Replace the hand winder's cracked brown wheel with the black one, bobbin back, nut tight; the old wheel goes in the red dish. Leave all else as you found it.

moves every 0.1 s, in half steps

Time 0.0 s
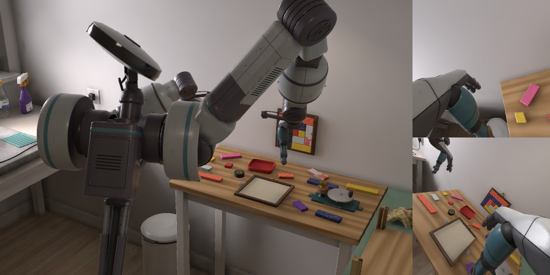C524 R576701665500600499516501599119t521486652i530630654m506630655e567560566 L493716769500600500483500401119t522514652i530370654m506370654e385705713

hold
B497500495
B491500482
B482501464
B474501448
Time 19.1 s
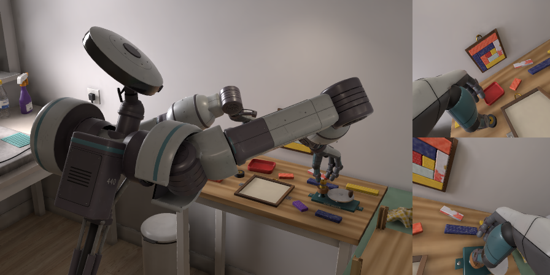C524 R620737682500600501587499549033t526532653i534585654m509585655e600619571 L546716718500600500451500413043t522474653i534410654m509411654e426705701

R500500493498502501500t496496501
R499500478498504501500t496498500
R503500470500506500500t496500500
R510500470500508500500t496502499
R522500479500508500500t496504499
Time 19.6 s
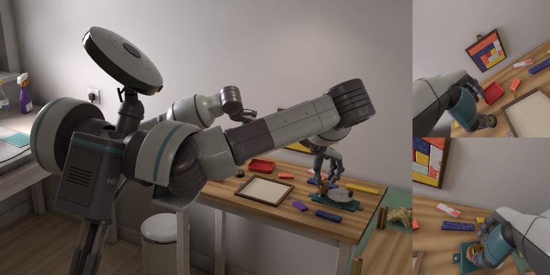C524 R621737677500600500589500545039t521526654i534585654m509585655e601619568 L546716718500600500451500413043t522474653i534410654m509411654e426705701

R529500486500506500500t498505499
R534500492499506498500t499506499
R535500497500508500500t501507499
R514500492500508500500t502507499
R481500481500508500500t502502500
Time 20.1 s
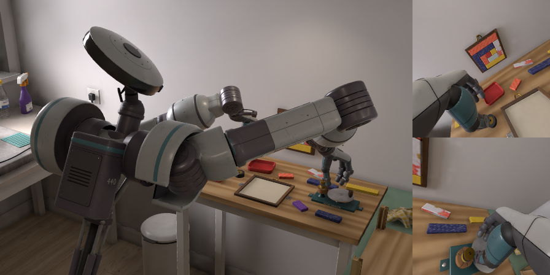C524 R628737675500600500592500540033t519532653i534585654m509585655e602620566 L546717718500600500451500413043t522474653i534410654m509411654e426705701

R455498486499508498500t502500500m500499500
R446500507500508500500
R457500522t501499500
R477502522
R492502513
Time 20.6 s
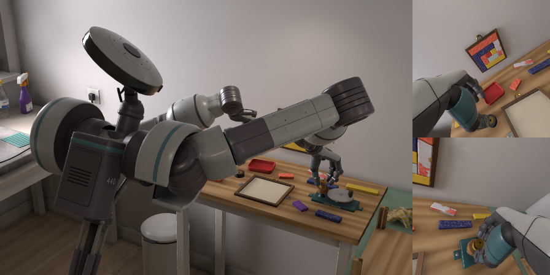C524 R618737676500600500594500535032t521532653i534585654m509584654e600618570 L546717718500600500451500413043t522474653i534410654m509411654e426705701

R498500504
hold
hold
hold
hold
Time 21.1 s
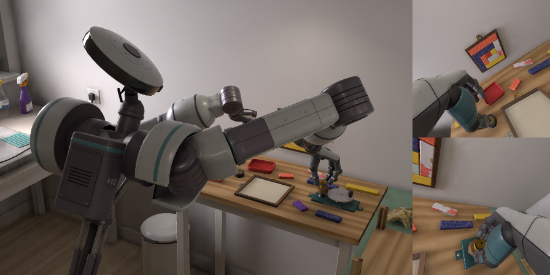C524 R617737677500600500594500535032t521532653i534585654m509584654e600618570 L546716718500600500451500413043t522474653i534410654m509411654e426705701

Rt500502500i500498500m500496500
Rt500504500i500496500m500495500
Rm500495500
Rt500504500i500496500m500495500
Rt500503500i500496500m500495500
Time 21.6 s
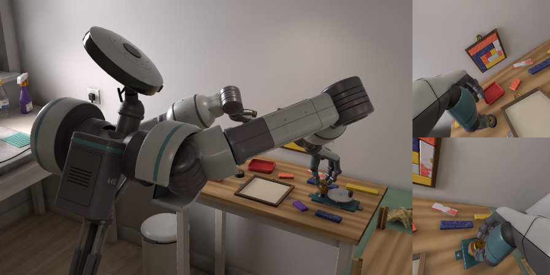C524 R617737677500600500594500535024t521536653i534581654m509579655e600618570 L546716718500600500451500413043t522474653i534410654m509411654e426705701

Rt500503500i500496500m500495500
Rt500503500i500496500m500500499
Rt500503500i500496500m500501499
Rt500503500i500496500
Rt500501500i500501500
Rt500504499i499498499m500497499
Rt501510497i499495498m500494498
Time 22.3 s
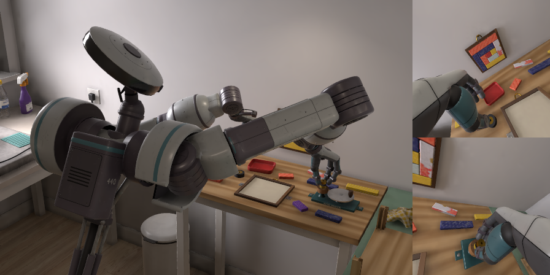C524 R617737677500600500594500535015t522541653i534576654m509577654e600618570 L546717718500600500451500413043t522474653i533410654m509411654e426705701

Rt501512497i499493498m500493498
Rt501509497i499494498m500495498
R500500500500490500500
R500500500500472500500i499495499
R500498497500446500500m499495499
R500498497500420500500t501509498
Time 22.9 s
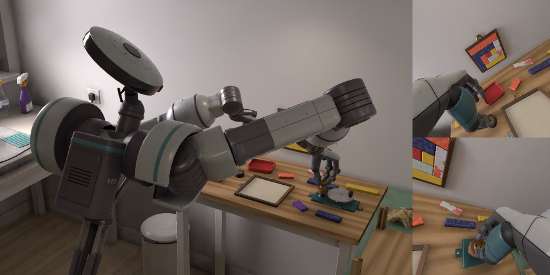C524 R617737677500600500585500553014t522541652i534575654m509576654e601619565 L546717718500600500451500413043t522474653i534410654m509411654e426705701

R500498497502418499500t501510497
R500498497503434500500t500511497i499494498m500494498e501490467
R499500498501448502500t500513496i499493497m500494497e489468498
R500498500500452500500t500513496i499492497
R500498500500456500500e484464522
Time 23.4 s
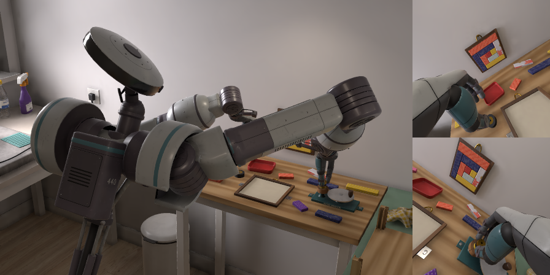C524 R617737676501600500541500591013t522542652i534575654m509576654e601614560 L546717718500600500451500413043t522474653i533410654m509411654e426705702

R502498499501462502500e496492505
R503498500501466502500e514528475
R500498500500468500500
R500498500500468500500
R500498500500468500500
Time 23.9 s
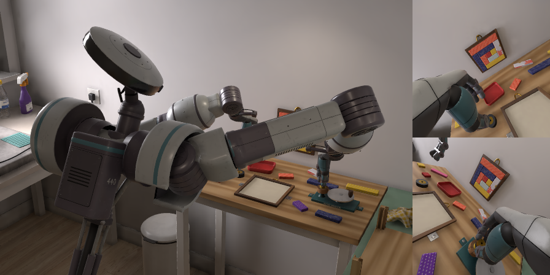C524 R618737676500600500511500599013t522541652i534574654m509576654e604622554 L546716718500600500451500413043t522474653i534410654m509411654e426705701

R500498500500468500500
R500498500500460500500t500511497i498494499m500495498
R502496499501450502500t500513496i498494498m500494498
R502498499501446502500t500514496
R500498500500440500500i499493498
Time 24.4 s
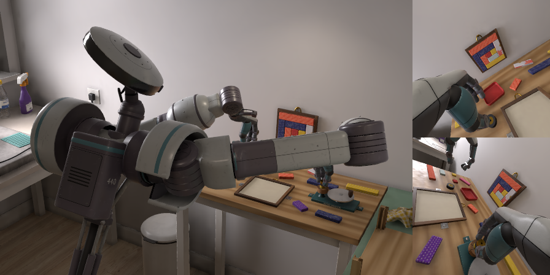C524 R618737676500600500473500596013t522541652i533575654m509576654e608640549 L546717718500600500451500413043t522474653i534410654m509411654e426705701

R500496500500430500500i499493498
R501498502500420500500
R501498502500412500500
R500496503499404498500
R500496503499400498500
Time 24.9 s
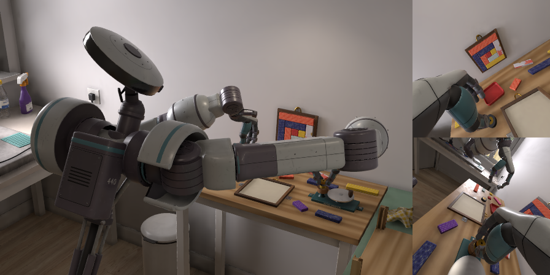C524 R619737676500600501421499561013t522542652i534575654m509576654e607650565 L546717718500600500451500413043t522474653i533410654m509411654e426705701

R500496503498400497500
R498496504496400498500
R498496504495400496500
R498496504496400495500
R497494502496404495500
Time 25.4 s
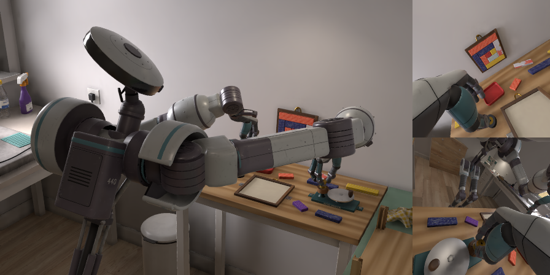C524 R619737676499600502405499468013t522541653i534575654m509576654e599654593 L546717718500600500451500413043t522474653i534410654m509411654e426705701

R497494502498436497500
hold
R498494501498494497500
hold
R498496501498500497500
